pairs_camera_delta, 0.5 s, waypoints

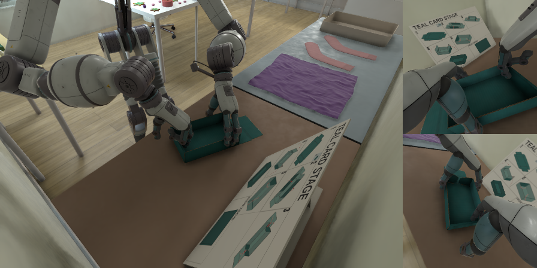R -99 18 747, -21 66 73, 96 29 1, 50, tips 22 10 154, 21 105 154, 9 55 93. L 59 -17 807, -20 81 55, -47 -57 67, 119, tips 19 15 149, 31 -135 150, 7 -135 153. Base. Camera 596, 2 -71 -71

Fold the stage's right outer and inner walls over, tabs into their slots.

R: position x=+19 y=-33 z=-16 rotation rx=-0.8 ry=+17.1 rz=+7.0 grip=-1 thumb thumb_x=+0 thumb_y=+0 thumb_z=+0 middle middle_x=+0 middle_y=+0 middle_z=+0 | L: position x=+1 y=-3 z=-3 rotation rx=-0.2 ry=+0.3 rz=+0.0 thumb thumb_x=+1 thumb_y=+7 thumb_z=-4 index index_x=+0 index_y=-7 index_z=-4 middle middle_x=+0 middle_y=-7 middle_z=-4
